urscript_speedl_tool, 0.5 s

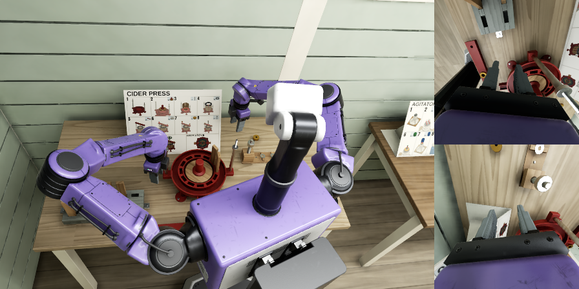R 184 1035 952, 0 100 0, 43 0 -90, 45. L -129 1003 644, 0 100 0, 24 0 97, 34. Base. Camera 1198, 7 78 63, 100 -9 0

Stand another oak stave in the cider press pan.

speedl(in_tool([0.000, 0.000, 0.000, 0.00, 0.00, 0.00]), a=5) # right
rq_move(132) # right
speedl(in_tool([0.207, -0.034, 0.064, 0.00, -0.01, -0.52]), a=5) # left
rq_move(163) # left
set_base([0.000, 0.000, 0.000])
